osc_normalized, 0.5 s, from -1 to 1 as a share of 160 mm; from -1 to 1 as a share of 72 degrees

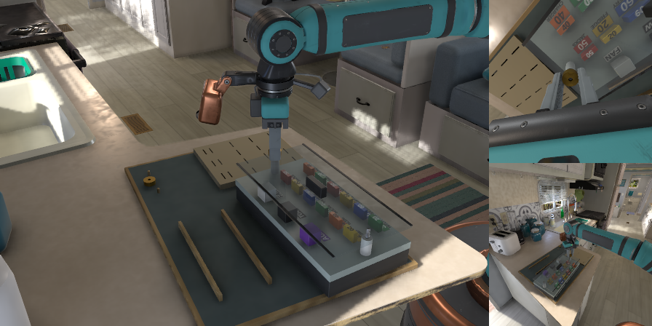R 670 -364 108, 0 1 -100, 75 66 0, 24. Camera 1342 208 608, -61 -60 -51, -69 73 -3

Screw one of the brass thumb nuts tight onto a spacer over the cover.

[-0.003, -0.002, -0.001, -0.006, -0.004, -0.831, 1.00]
